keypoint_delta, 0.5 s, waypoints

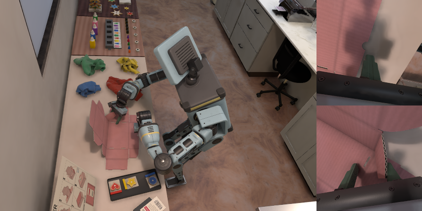R -119 1365 1026, -29 91 -31, -72 0 69, 56. L 72 1355 901, -1 100 -1, 99 1 16, 0. Base. Camera 1382, 10 75 65, 99 -13 0

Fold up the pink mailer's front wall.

R498517498502501502502501502 L497518499501499500501500500 B500500500
